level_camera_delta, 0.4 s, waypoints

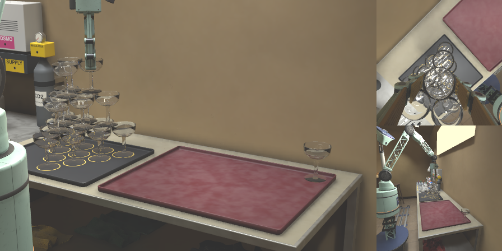R -324 344 2030, 0 100 0, 15 0 -99, 81. Base. Camera 1459, 0 27 96, 100 -1 0

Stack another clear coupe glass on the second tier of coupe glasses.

R500507500500500500525 B500500500
